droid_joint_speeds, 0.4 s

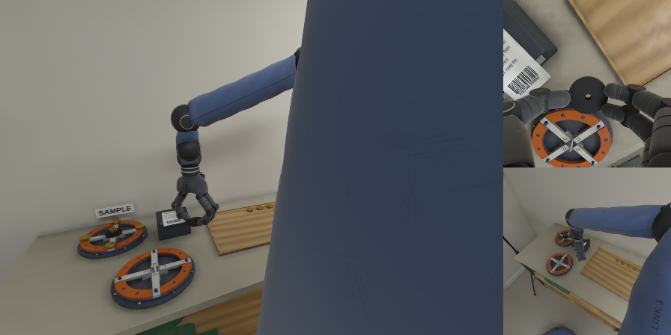R joints 100 14 -116 92 -67 8 -52, 786 15 97, 0 -1 -100, -78 -63 0, 43, tips 0 -34 159, 15 32 160, -15 32 160. Torso joints 817. Base. Camera 64 229 491, 82 -51 -26, -53 -85 -1

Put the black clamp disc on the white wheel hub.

[-0.04, -0.34, 0.12, 0.06, -0.05, -0.05, 0.39, 0.81, 0.000, 0.000, 0.000, 0.000, 0.000, 0.000, 0.000, 0.000, 0.000, -0.007, 0.000, 0.000, 0.000]
